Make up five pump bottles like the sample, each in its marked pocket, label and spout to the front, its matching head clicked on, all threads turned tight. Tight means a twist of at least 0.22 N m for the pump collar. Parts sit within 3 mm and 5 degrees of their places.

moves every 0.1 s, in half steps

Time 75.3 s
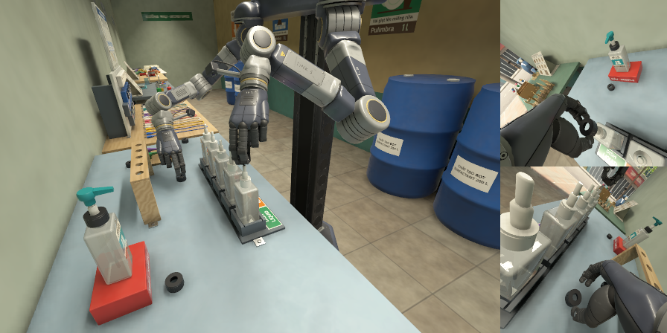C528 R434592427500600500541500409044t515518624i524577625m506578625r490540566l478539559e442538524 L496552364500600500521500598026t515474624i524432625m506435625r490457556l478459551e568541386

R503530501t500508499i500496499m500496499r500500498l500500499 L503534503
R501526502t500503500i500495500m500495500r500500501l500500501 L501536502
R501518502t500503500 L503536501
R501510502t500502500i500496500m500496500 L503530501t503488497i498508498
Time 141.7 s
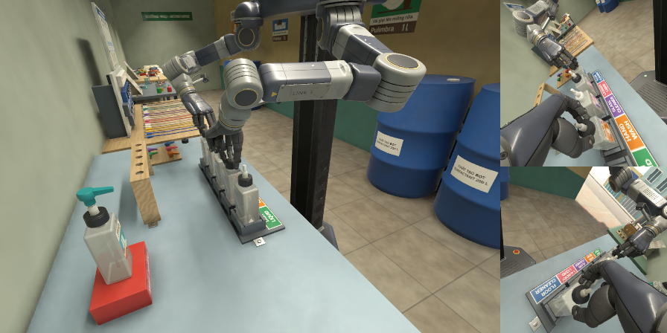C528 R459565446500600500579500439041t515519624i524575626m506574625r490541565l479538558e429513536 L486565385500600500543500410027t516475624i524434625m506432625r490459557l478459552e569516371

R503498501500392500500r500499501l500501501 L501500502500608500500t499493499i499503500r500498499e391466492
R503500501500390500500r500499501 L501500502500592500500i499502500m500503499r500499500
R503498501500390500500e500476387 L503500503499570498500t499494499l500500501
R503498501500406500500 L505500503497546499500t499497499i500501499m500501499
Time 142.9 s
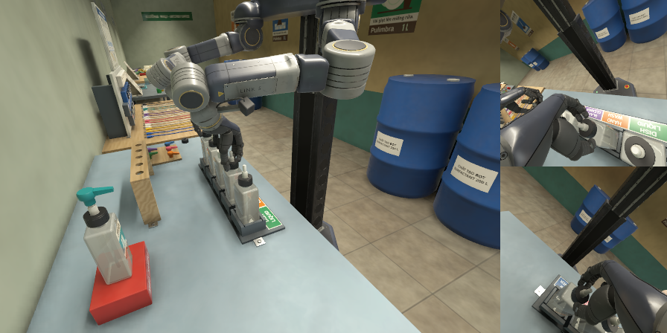C528 R459565446501600500586499552028t515525624i524568625m506568625r490540565l479539559e429507504 L486565385500600500466500406041t515481624i524426625m506425625r490460560l478460555e548510370

R501498502500516500500t501512498i499493499m500495499r500500497l501500497 L503498503500484500500r500500502l501502503
R501498502500540500500i499492498r500500497 L503498503500462500500m501500500r500500502l501501503
R501500502500568500500t502511498m500495499r500500497l501500498e491514559 L501498502498434501500r500500502e557514495
R501500502500592500500t502510498r500500497l500500498 L501500502498410501500r500500502
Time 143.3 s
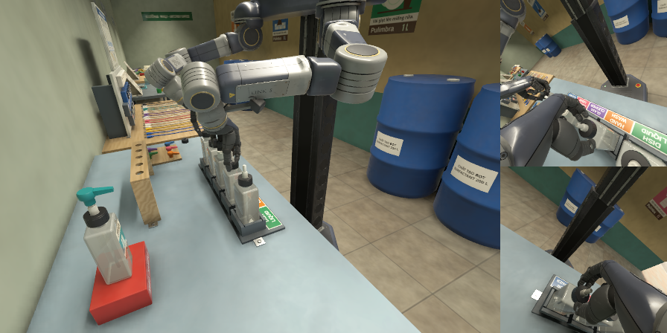C528 R459565446500600500594500533027t514526624i524567625m506567625r490540562l479539556e428509511 L486565385500600500486500401041t515481624i524426625m506425625r490460563l479462558e555512370

R501500502500604500500t502509498i499494499m500496499r500500497l500500498e498522601 L503498503500398500500r500500502l500500501e597528503
R498500501500608500500t502508498i499495499m500497499l500500498 L503498503501394502500r500500502l500500501
R498500501500608500500r500501498l500501498e512514601 L501498502501392502500r500500502e595522517
R499500503500608500500t502507499i499495499m500498500 L500500500500394500500
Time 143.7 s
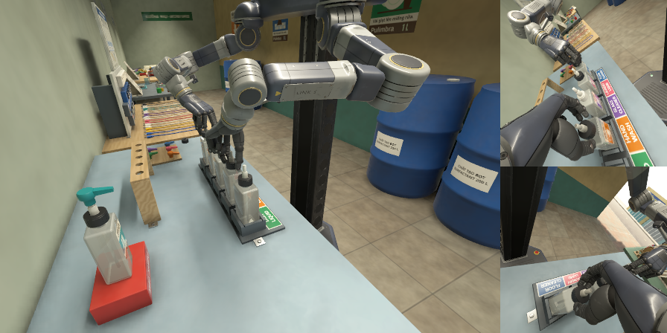C528 R458565446500600500586500449027t514525624i524567625m506567625r491540558l479540553e429513533 L486565385501600500566499425041t515481624i524426625m507425625r490460565l479461559e576518372

R499500503500604500500l500501499 L500498500500400500500
R501500502498596501500t502506499r499501499l500501499 L501498504501406502500e551530528
R501500502500590500500i499496499m500498499e531548540 L501500504501408502500e528564542
R501500502500590500500t502505499r499502500e541580523 L499500503500408500500e506570540
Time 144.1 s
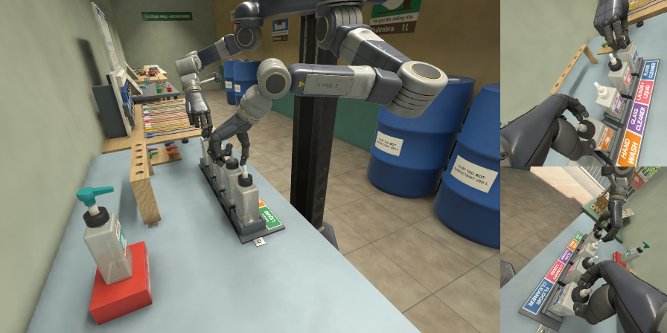C528 R458565446500600500530500405028t514525624i524567626m506567625r490541557l478541552e434517546 L486565385500600500599500487041t515481624i524426625m507425625r490460566l479461559e588525378

R498500501500594500500t502504499i499497499m500499499r500501501l500500501 L500498500498406501500
R499500503500596500500t502505499m500499500r500500502l501499502 L500498500497404499500
R499500503501600502500t502507499i499496499m500498500 L500500500499408498500
R499500503503606501500t502510498i499494499m500497499r500500499l501500500 L502500499500424500500
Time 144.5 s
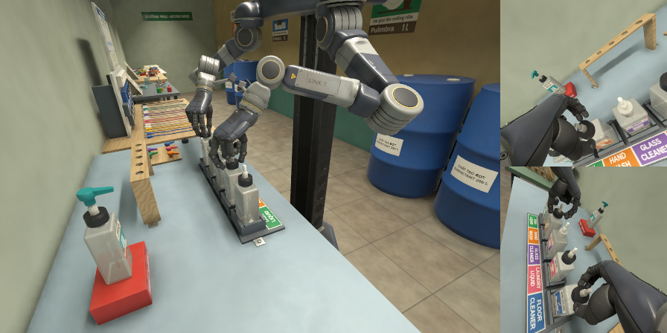C528 R458565446501600500460500408028t515525624i524568625m506568625r490542559l479540553e441532543 L485565385500600501584500554041t515481624i524426625m507425625r490460566l479461559e582537384

R499500503503602501500t502511498i499493499m500496499r500501498l500501499 L503500501497446499500t500495500i500505500m500505500
R501500504501582502500t502509498i499494499l500501498 L503502501499470498500
R501500504501556502500t501506499i500496499m500498499l500500499 L503502501499488498500t500495500i500505500m500505500
R501502504503530501500t500501500i500499500m500499500r500499501l500499501 L503500501499500498500t500499500i500501500m500501500
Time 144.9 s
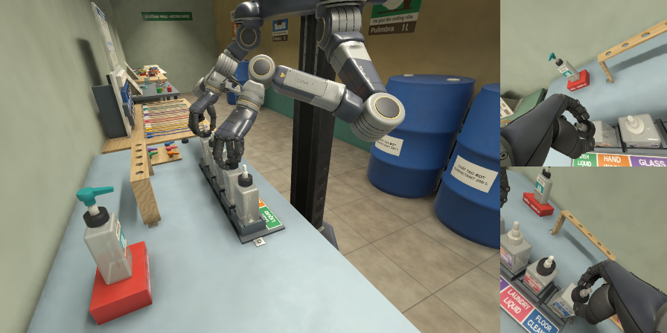C528 R458565446501600498415500447027t515525624i524567626m506567625r490542557l478541552e446543526 L486565385500600500567500574032t515477625i524431625m507430625r490460566l479461559e576540386

R501502504503506501500t500499500i500501500m500501500e496496487 L501498504499514498500t500494499i499503499m500503499r500500499e510488493
R503500501503476501500t500497500i499503500m500503500e486484521 L501500502500532500500t501488497i499506498m499506498r500500497l500499498
R500500500502444499500t501497500i499504500m500504500 L501500502500554500500t500490498i499505499l501500497
R501500502502416499500t500495500i500506500m500505500r500500501l501500501e477458587 L503500503500580500500t500490498r500500497l501499497
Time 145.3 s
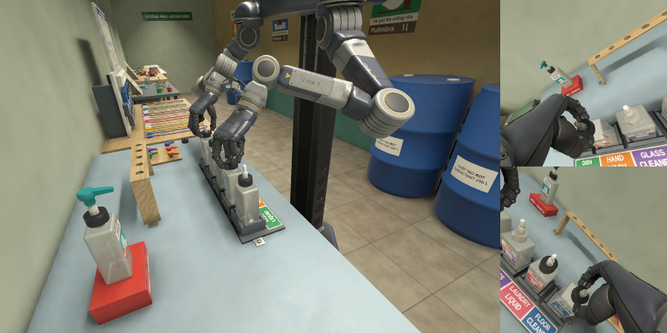C528 R458565446500600500424500435033t514522624i523570626m506570625r490541558l478540553e444540530 L486565385500600500582500557027t516474624i524433625m506432625r490460563l479461557e581537384

R503500501500400500500m500504500r500499504l500500503 L501500504500596500500t499489497i499506499m500506498r500500497l501499498
R503500501499394498500t500498500r500499504l500500503 L501500502500598500500t500487497r500500497l500500498
R501500502497396499500r500499504l500500503 L500500500503596501500t500486496i499507498m500507498r500500497l500500498
R500498500497404499500r500500504 L500500500503592501500t500485496r500500497l500500498
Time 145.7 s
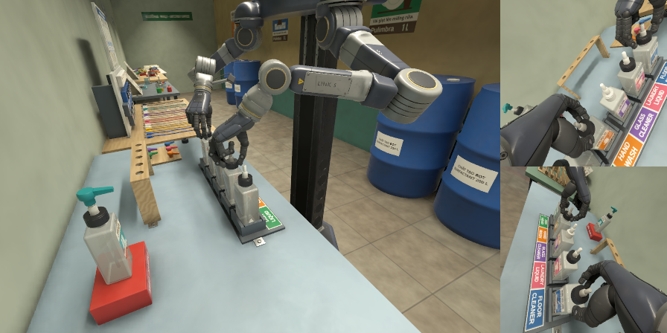C528 R458566446500600501490501400041t515519624i524575626m506574625r490540563l478540556e438526546 L486565385501600500599499489026t516474624i523433625m506432625r490460560l479461554e587526379

R500496500497410499500r500500502l500500502 L500500500503592501500t499486496l500499498
R500496500497412499500r500500502 L501500502500594500500r500499498l500499498
R502498499497410499500 L501500502500596500500
R503498501499404498500l501500501 L501500504500600500500
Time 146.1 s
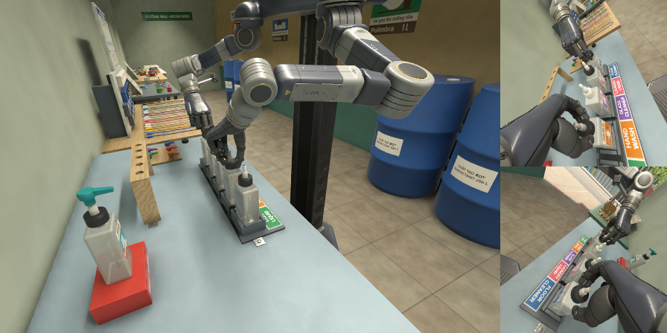C528 R458566446499600500554501416041t515519624i524575626m506574625r490540566l478540558e433517543 L486565385501600500569499428026t516474624i523433625m506432625r490459557l478459552e577522374

R503498501499396498500 L501500504500604500500r499499499l500499499e406468479
R503498501499392498500 L501500502500606500500
R503498501500390500500l500499501e484480396 L503500501500604500500
R503498503498390501500 L503500503502586499500r500499499
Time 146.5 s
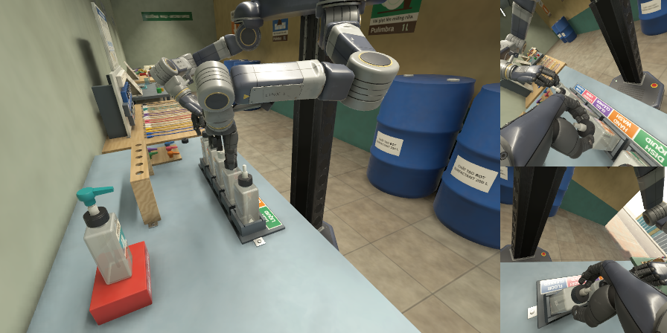C528 R458565446500600500598500480041t515519624i524575626m506574625r490540566l479540559e429515524 L486565385499600500499500400026t516474624i523433625m506432625r490458557l478458551e556515370

R503500503498394501500e498470394 L503500503499564498500t499489497i500505499m501506498e436474503
R503500501500412500500 L503500501497538499500t500496499i500502499m500502499
R501498502501434502500t500504500i500495500m500497500 L503500501497518499500t500501500i500499500m500499500r500501500
R501498504501462502500t500505500i500493499m500495500 Lt500502500i499498500m499498500
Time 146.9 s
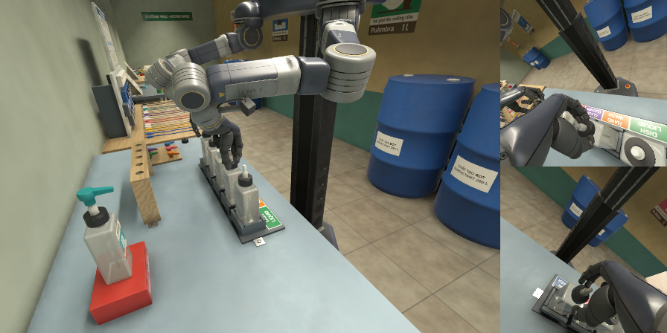C528 R459565446501600500590499544039t515520624i524574626m506573625r490540566l479539560e429510506 L486566385500600500467500406028t516475624i524433625m506431625r490458556l478458551e548511371

R501500502501482502500t500505500 L503500501500502500500t500503500i500497500m500497500
R501500502t500504500i500497500m500496500 Lt500504500i500496500m500496500
Rt501504499i500497500m500499499 L501498502
Rt501509498i499495499m500497499r500500497l501500497
